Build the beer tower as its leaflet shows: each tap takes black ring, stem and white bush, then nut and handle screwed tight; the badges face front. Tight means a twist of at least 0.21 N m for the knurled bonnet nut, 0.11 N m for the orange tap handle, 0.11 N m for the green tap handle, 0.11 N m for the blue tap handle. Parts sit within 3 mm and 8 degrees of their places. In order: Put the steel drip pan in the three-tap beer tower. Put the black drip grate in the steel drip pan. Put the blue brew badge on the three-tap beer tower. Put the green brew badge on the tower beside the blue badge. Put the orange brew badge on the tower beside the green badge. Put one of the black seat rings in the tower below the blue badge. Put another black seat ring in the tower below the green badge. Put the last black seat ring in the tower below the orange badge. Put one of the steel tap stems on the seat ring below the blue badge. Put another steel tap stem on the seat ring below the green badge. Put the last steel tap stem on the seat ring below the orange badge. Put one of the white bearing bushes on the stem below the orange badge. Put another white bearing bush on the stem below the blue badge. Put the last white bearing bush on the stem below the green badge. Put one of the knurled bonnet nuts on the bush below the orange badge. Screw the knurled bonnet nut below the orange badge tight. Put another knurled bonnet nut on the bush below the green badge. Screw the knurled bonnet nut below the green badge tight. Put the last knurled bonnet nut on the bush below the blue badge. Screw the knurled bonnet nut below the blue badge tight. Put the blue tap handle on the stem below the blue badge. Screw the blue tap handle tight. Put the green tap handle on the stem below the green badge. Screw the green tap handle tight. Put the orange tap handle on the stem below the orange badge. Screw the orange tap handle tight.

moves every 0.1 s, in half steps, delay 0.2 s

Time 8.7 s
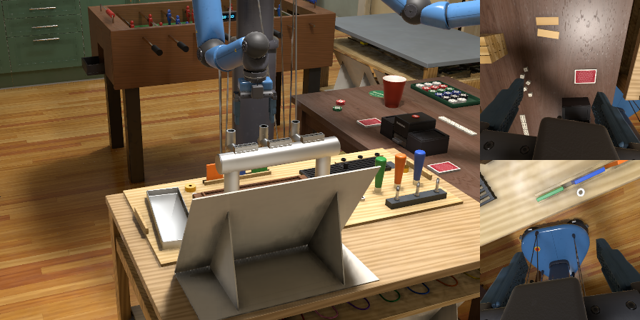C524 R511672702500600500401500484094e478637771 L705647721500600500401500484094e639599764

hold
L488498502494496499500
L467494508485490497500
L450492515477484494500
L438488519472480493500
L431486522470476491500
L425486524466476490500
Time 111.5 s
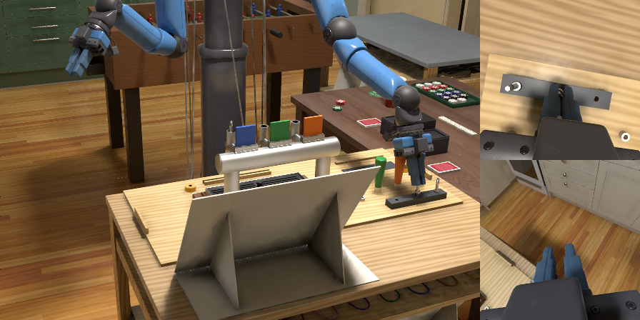C524 R388626671466564431410500544016e446629769 L622691644516591461407500463006e574612732

L424448497
L418444496
L416444497
L414444495
L414442495
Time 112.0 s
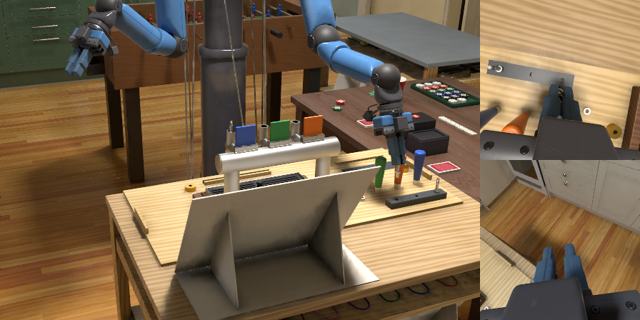C524 R387626671466564431410500544016e446629769 L602676643516590460407500463006e563620740

L416442497
L416440497
L416438495
L418438494
L419436492
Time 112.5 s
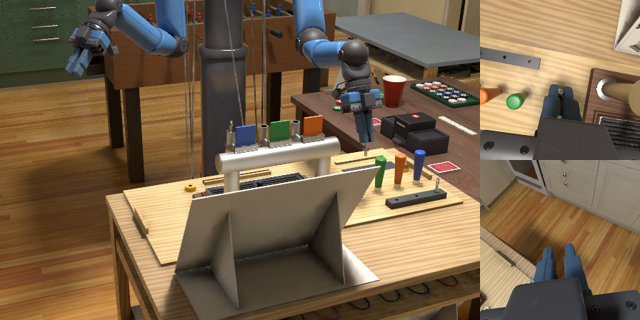C524 R388626671466564431410500544016e446629769 L579659643516590460407500463006e554622743

L421434492
L421432492
L419436492
L415444491
L409458490
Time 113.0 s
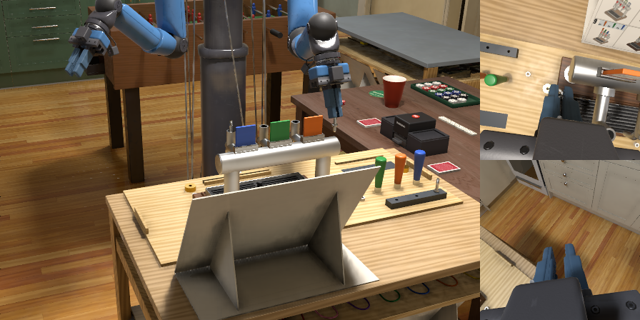C524 R388626671466564431410500544016e446629769 L555640641516591461407500463006e547620737

L405472489
L401490489
L401502489
L413508489
L426512493
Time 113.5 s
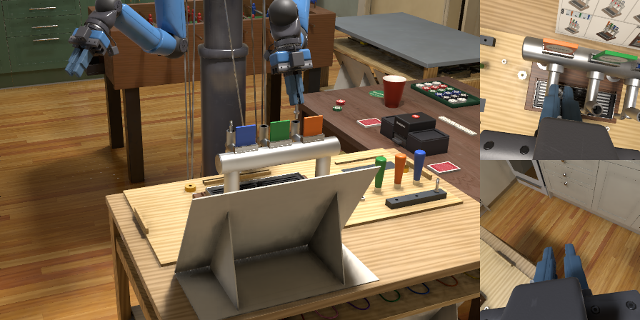C524 R388626671466564431410500544016e446629769 L531635638516591461407500463006e537616732

L442510494
L461506497
L477504498
L487502498
L494500499
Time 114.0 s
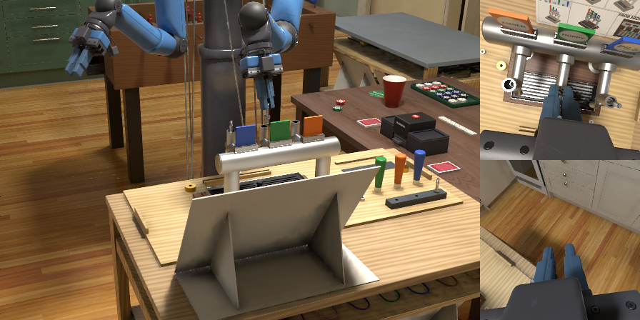C524 R388626671466564431410500544016e446629769 L517638637516591461407500463006e531614730

L496498501
hold
hold
L500500500
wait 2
L500504502
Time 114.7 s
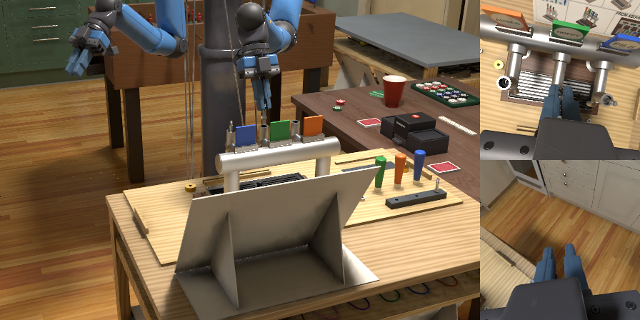C524 R388626671466564431410500544016e446629769 L516638636516591461407500463006e530614730

L500508502
L500510502
L500510502
L500512502
L500512500
L500510500
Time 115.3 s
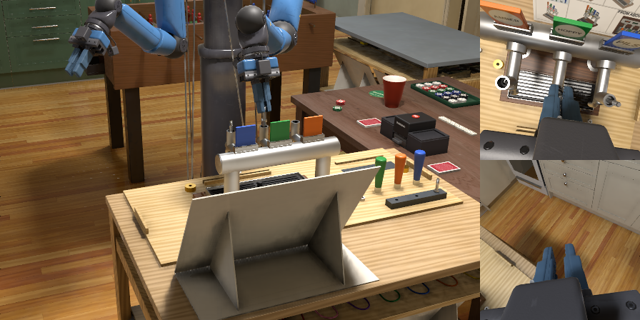C524 R388626671466564431410500544016e446629769 L516640637516591461407500463006e531615731

L500510500
L500510502
L500510502
L500510500
L500510500
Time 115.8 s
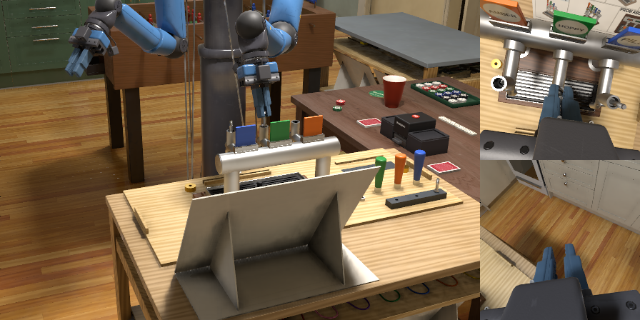C524 R388626671466564431410500544016e446629769 L516644637516591461407500463006e531615732

L500510500
L500510500
L500506500
hold
hold
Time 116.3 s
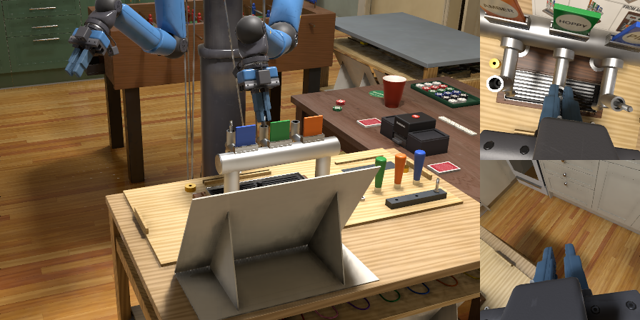C524 R388626671466564431410500544016e446629769 L516646637516591461407500463006e531615732

L500500500502500500518
hold
L500500500500500500500
hold
hold
hold
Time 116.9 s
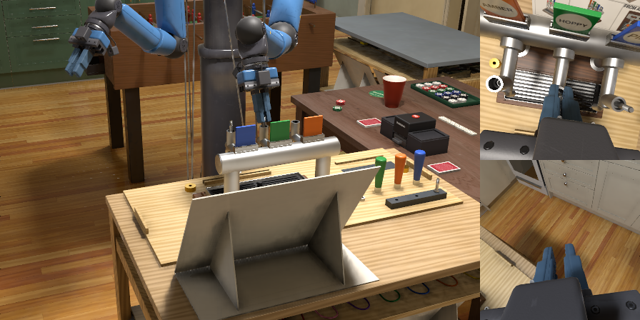C524 R388626671466564431410500544016e446629769 L516646637516591461407500463006e531615732

hold
hold
hold
hold
L501498496
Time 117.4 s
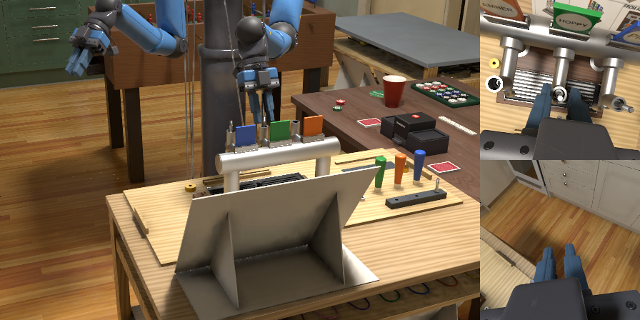C524 R388626671466564431410500544016e446629769 L516647637516591461407500463024e531615732

L506492487
L510486476
L514482467
L529476468
L553468480496500499500
L576460491491500497500
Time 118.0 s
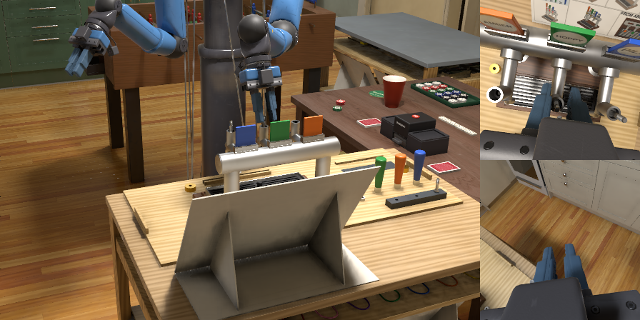C524 R388626671466564431410500544016e446629769 L518643631516591461407500463024e532612727

L591458496491500495500
L602462500493500495500
L605478510493500497500
L605496518
L604510524498500498500
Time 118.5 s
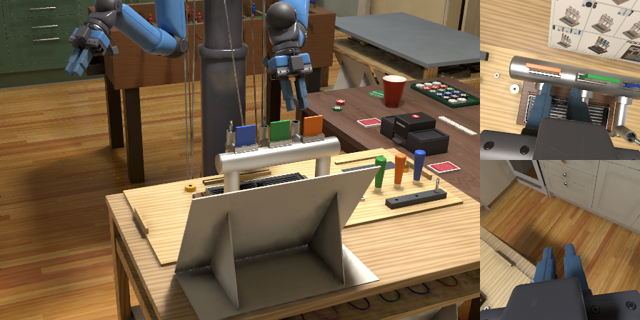C524 R388626671466564431410500544016e446629769 L542633629518588455407500463024e542614728

L603520528498500498500
L601526533
L599528533
L597530533498500498500
L595538532
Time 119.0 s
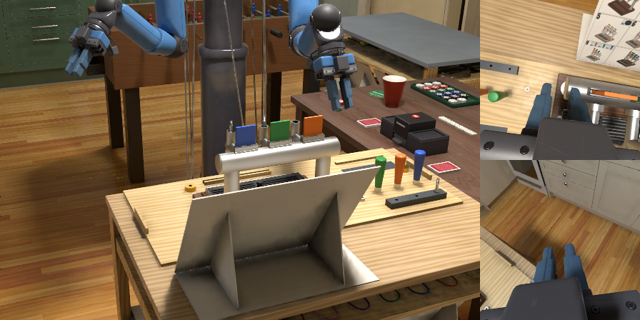C524 R388626671466564431410500544016e446629769 L570638636518587453407500463024e552619737

L594544528
L592550524
L587558519498498498500
L584566517
L582570514498500498500
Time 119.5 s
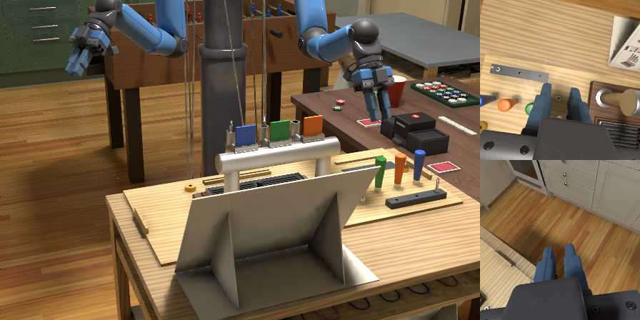C524 R388626671466564431410500544016e446629769 L596650643519586452407500463024e560622744

L577572511
L575574511498500498500
L575574511
L577574511
L573570509498500498500
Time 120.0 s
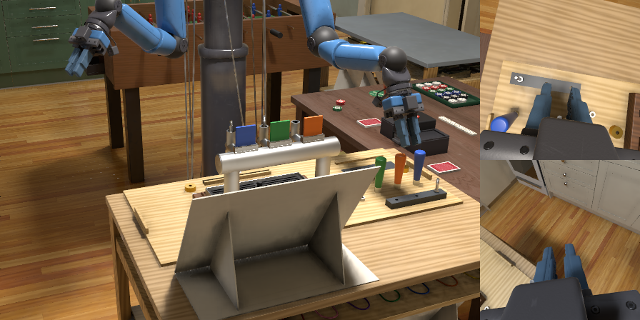C524 R388626671466564431410500544016e446629769 L618670647519585451407500463024e568620744

L563560509
L550546507
L535532504
L519520503
hold
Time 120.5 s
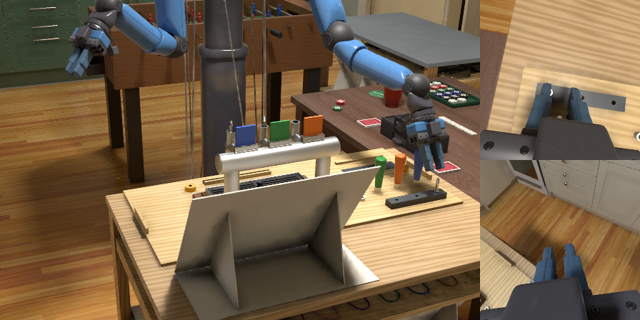C524 R388626671466564431410500544016e446629769 L636687649520584450407500463024e578615739

hold
L500498500
hold
L500504500
L500514500
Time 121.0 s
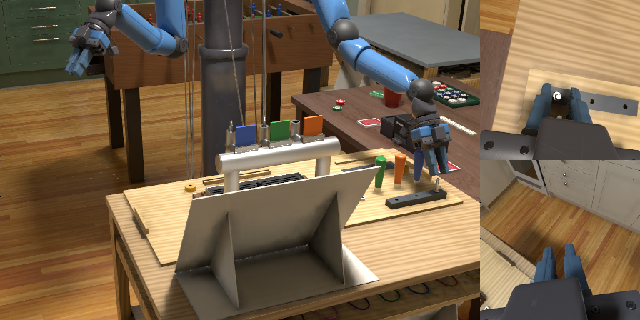C524 R388626671466564431410500544016e446629769 L637689650520584450407500463024e578614738

L500522500
L500522500
L498520500
L500520500
L500516500
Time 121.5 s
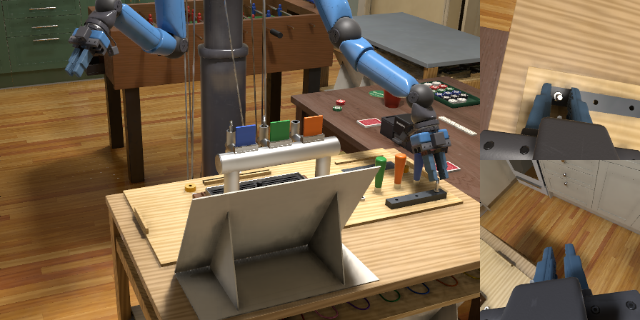C524 R388626671466564431410500544016e446629769 L637694649520584450407500463024e580612736

L500508500
hold
hold
hold
hold
L500500502498500500476
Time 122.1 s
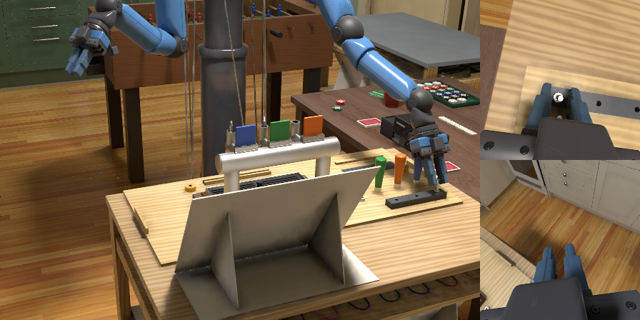C524 R388626671466564431410500544016e446629769 L637696649520584450407500463024e581611735

hold
hold
hold
hold
hold
L500496500
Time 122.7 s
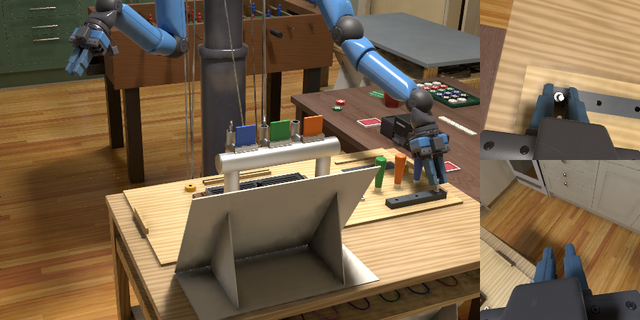C524 R388626671466564431410500544016e446629769 L637696650520584449407500463007e581611735

L500474500
L496452501
L472444501
L445446500
L425444499
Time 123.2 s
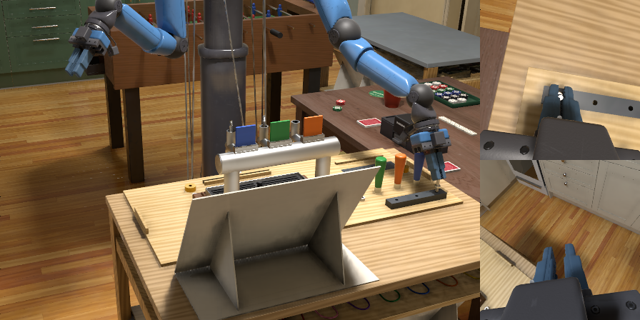C524 R388626671466564431410500544016e446629769 L636689649520584449407500463006e576616740

L416440497
L414438497
L412438497500500500500
L412438497
L414438497
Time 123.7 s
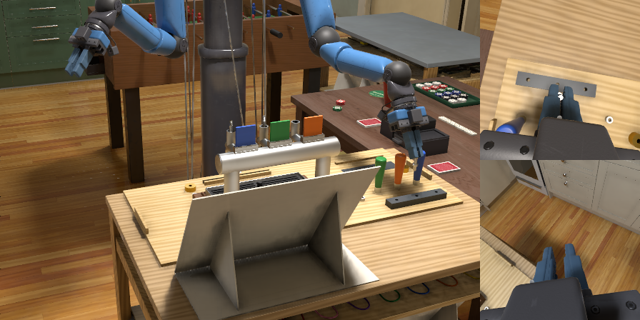C524 R387626671466564431410500544016e446629769 L615673649520584449407500463006e563623749

L414436497
L412436497
L412438495
L413436493
L413436491
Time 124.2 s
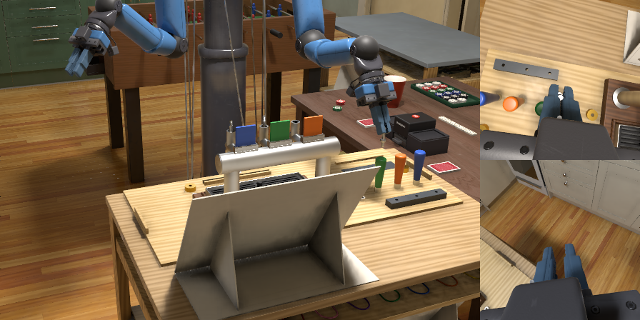C524 R388626671466564431410500544016e446629769 L591655649521584449407500463006e555625753

L413436491
L411442489
L406450488
L401468489
L397486490
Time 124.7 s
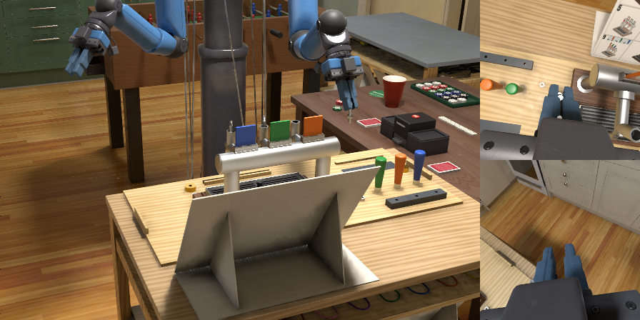C524 R388626671466564431410500544016e446629769 L567639647521584449407500463006e549624748

L405500491
L419508492
L440510494
L457508498
L473506499
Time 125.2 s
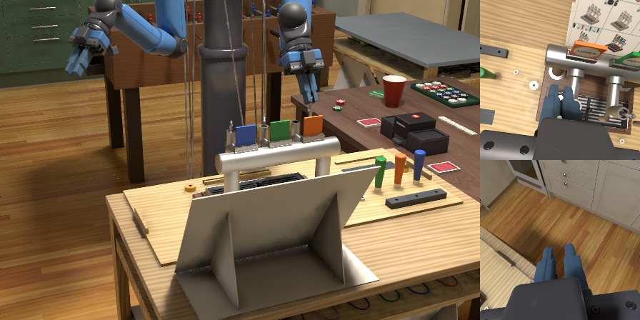C524 R387626671466564431410500544016e446629769 L542637645521584449407500463006e541623745

L486502499
L492500499
hold
hold
hold
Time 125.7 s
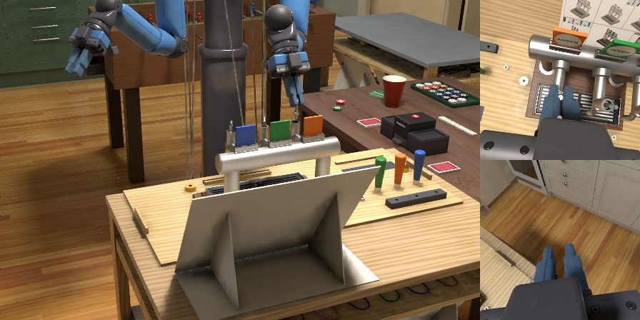C524 R388626671466564431410500544016e446629769 L537638644520584449407500463006e540623745

L500502502
L500506502
L498508502
L498510502
L500510500
L500510500
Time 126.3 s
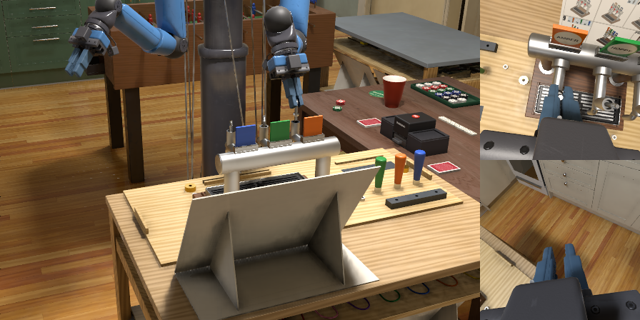C524 R388626671466564431410500544016e446629769 L537639645520584449407500463006e540623746

L500510500
L500510500
L500510500
L500512502
L500512502
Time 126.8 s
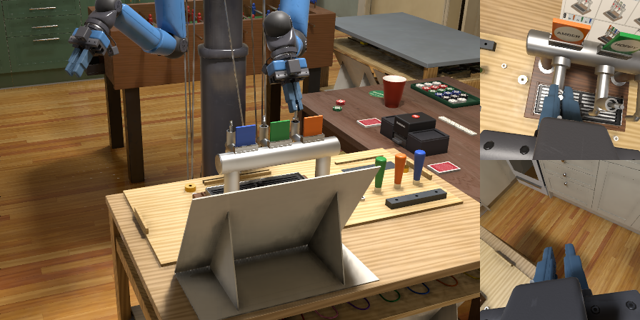C524 R388626671466564431410500544016e446629769 L537642645520584449407500463006e540624747

L500510500
L500510500
L500510500
L500510500
hold
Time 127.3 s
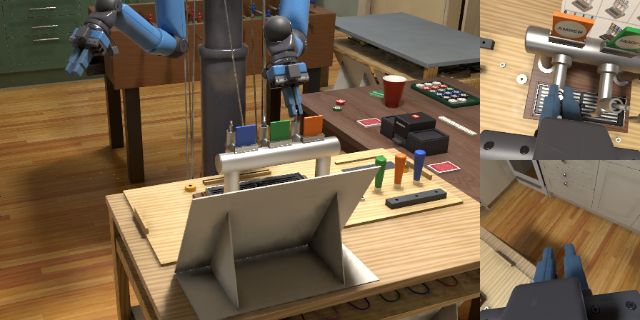C524 R388626671466564431410500544016e446629769 L537646645520584449407500463006e540624748

hold
L500500502500500500521
hold
hold
hold
L500500500
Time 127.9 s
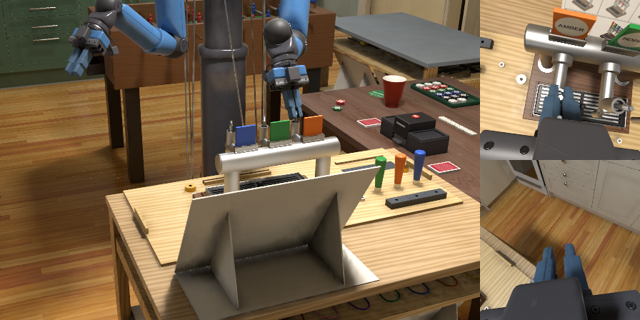C524 R388626671466564431410500544016e446629769 L537647645520584449407500463015e541624748

hold
hold
L503496491
L507490481
L513484471
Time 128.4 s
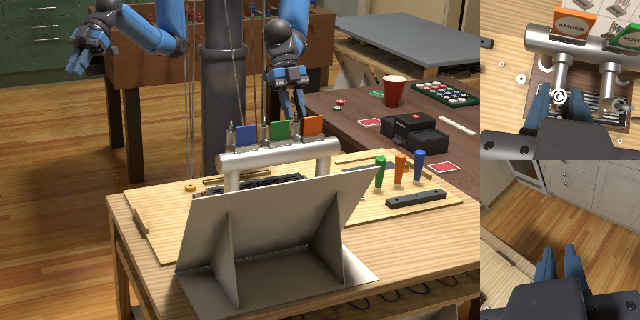C524 R388626671466564431410500544016e446629769 L537647644520584449407500463027e540624748

L516480465
L528476477502488502500
L543470501507470503500
L562484515507468503500
L580512514504476501500
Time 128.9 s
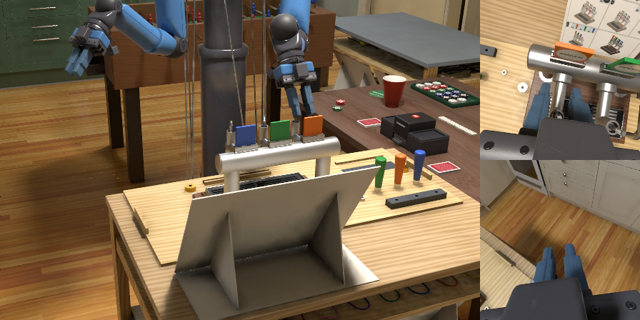C524 R388626671466564431410500544016e446629769 L544641638525585454412500453027e541620739

L587538511502486502500
L585552507500492502500
L574562507500494500500
L564572507
L552580507
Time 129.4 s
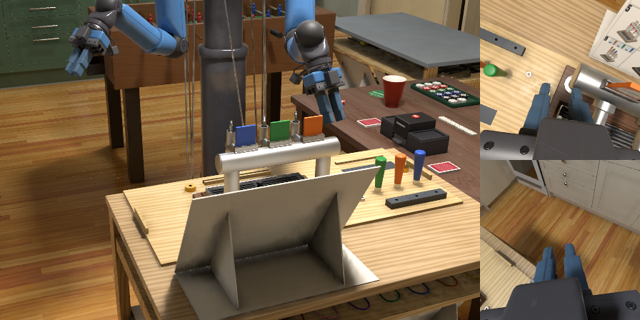C524 R388626671466564431410500544016e446629769 L566651641529587459419500441027e547622742

L544584506500498500500
L538588507
L534592506
L532592507
L531590505
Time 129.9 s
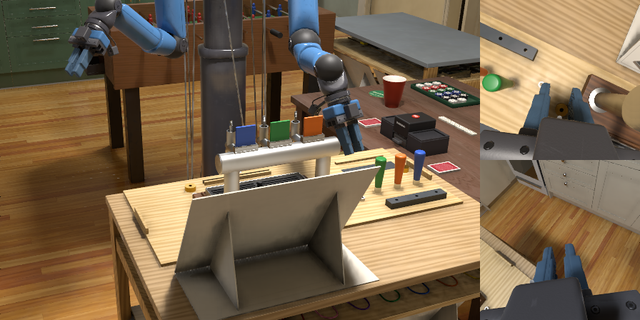C524 R388626671466564431410500544016e446629769 L578675643530587460420500440027e551623745

L527584505
L523572504
L517556503
L513538502
L507520503
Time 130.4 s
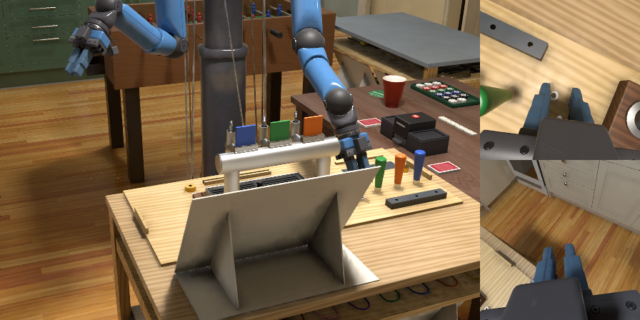C524 R388626671466564431410500544016e446629769 L585697644530587460420500440027e554622742

L502506502
hold
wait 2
L500502500
L500510500
L498518500
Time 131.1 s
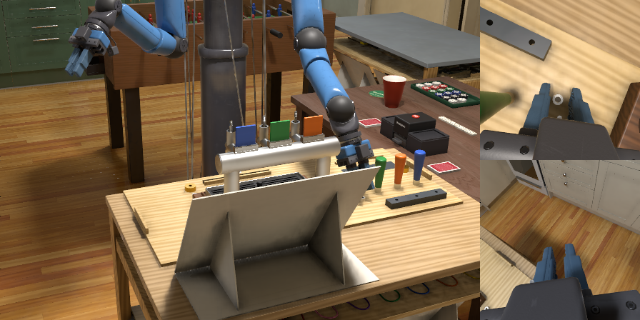C524 R388626671466564431410500544016e446629769 L586699644530587460420500440027e554621741

L498520502
L500518500
L500512500
hold
hold
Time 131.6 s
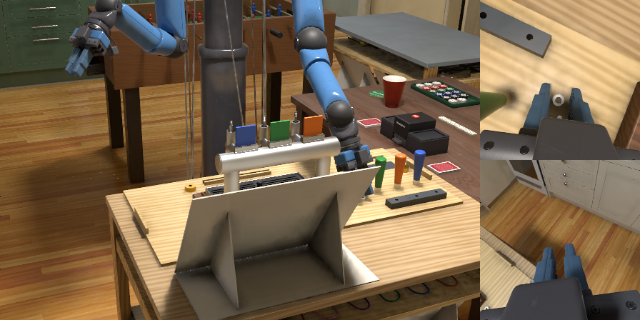C524 R388626671466564431410500544016e446629769 L586704644530587460420500440027e555620739

hold
L500500502500498500472
hold
hold
hold
hold
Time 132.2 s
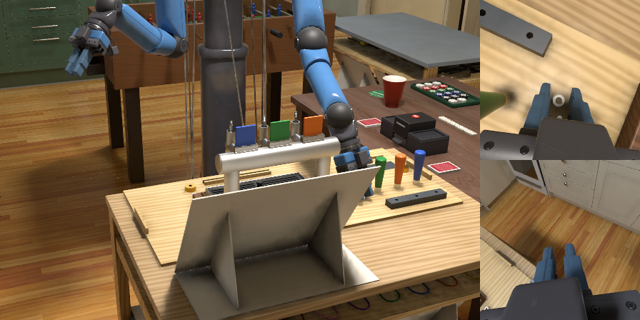C524 R388626671466564431410500544016e446629769 L586704644530587460420500440015e555620739

hold
L500492500
L500478500
L490458500500502500500
L469440499500504500500
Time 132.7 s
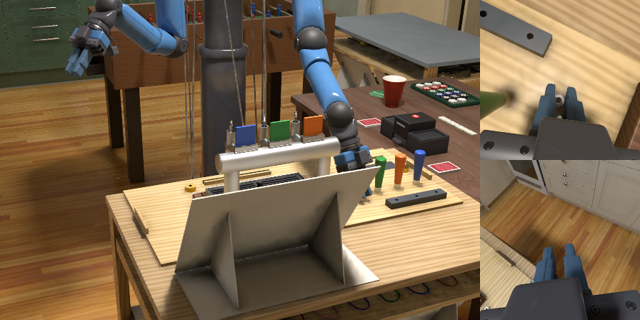C524 R388626671466564431410500544016e446629769 L586702644530587460420500440014e554621740

L453426500500506500500
L445416500500508500500
L443410500500508500500
L441410498500508500500
L441410498500508500500
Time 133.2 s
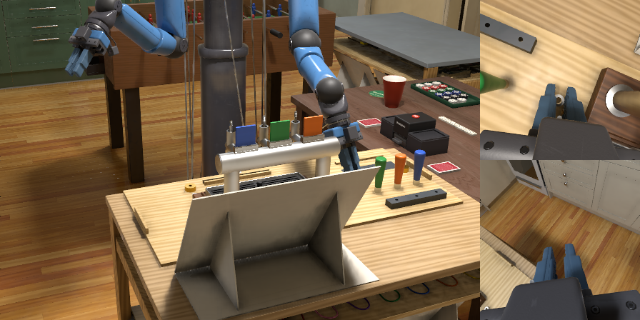C524 R388626671466564431410500544016e446629769 L574681644528586458417500445014e550624748

L443410498502508500500
L443408498502508500500
L442408496500506500500
L442406496500506500500
L444406494
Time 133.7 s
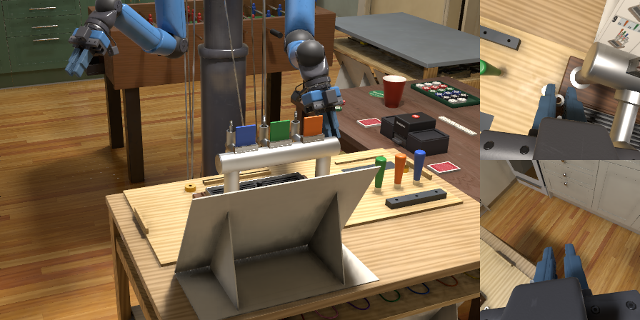C524 R388626671466564431410500544016e446629769 L558656644525586456413500451014e546624748

L444416494500506500500
L442434494500508500500
L446460495500510500500
L455488498500512500500
L468504502500512500500
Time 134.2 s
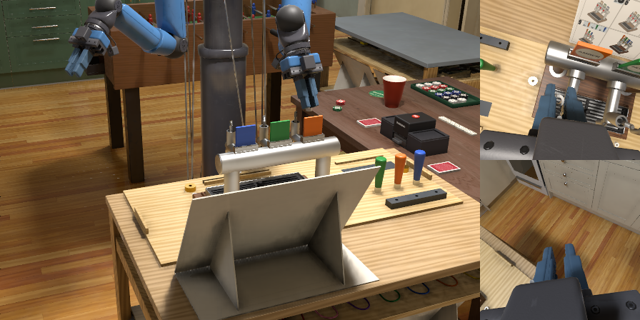C524 R388626671466564431410500544016e446629769 L543637643522586455410500457014e541621741

L480506502500508502500
L488502500500504502500
hold
L498502500
hold
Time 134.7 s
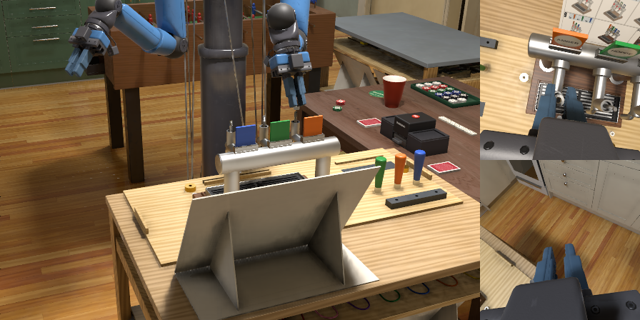C524 R388626671466564431410500544016e446629769 L537638643518587454407500463014e540621741

hold
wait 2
L500506502
L500510502
L500510502
L500510500
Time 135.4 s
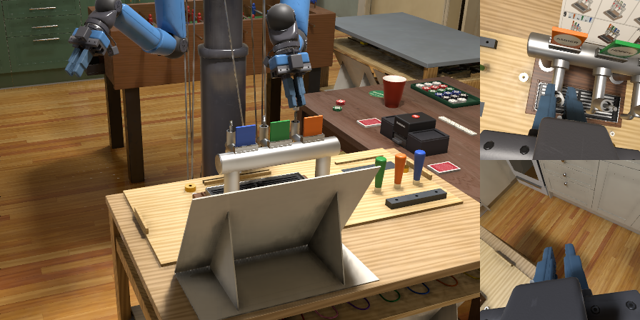C524 R388626671466564431410500544016e446629769 L537639643519587454407500462014e540622742

L500512500
L500512500
L500510500
L500510500
L500510502
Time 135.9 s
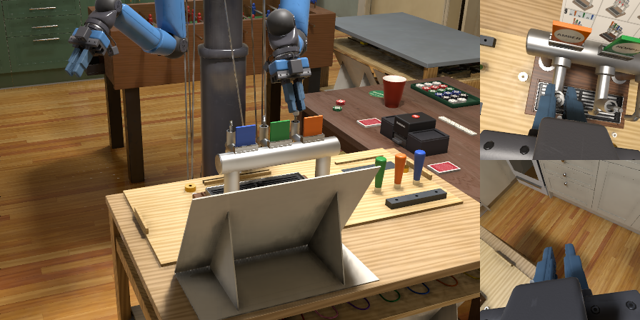C524 R388626671466564431410500544016e446629769 L537642643519587454407500462014e540622743

L500510502
L500510500
L500512500
L500512500
L500510500
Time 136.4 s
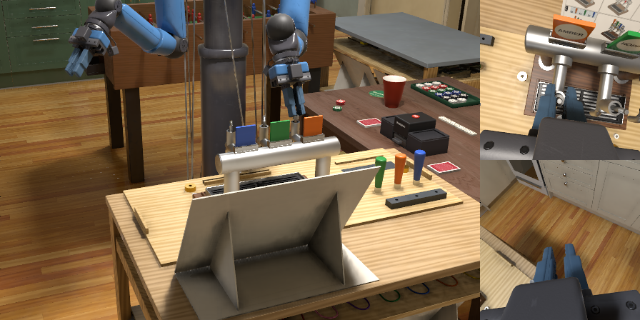C524 R388626671466564431410500544016e446629769 L537645643519587454407500462014e540623744

L500508500
hold
hold
L500500500
hold
